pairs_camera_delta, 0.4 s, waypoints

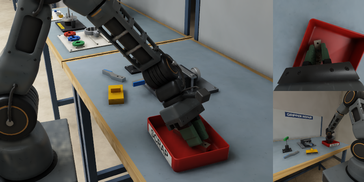R 150 117 813, 48 87 -1, -67 36 -64, 19. Base. Camera 509, -3 -89 -46

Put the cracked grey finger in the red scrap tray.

position x=+0 y=+2 z=+1 rotation rx=+0.0 ry=-0.4 rz=-0.2 grip=+12 | base forward=+0 left=+0 turn_left=+0.0
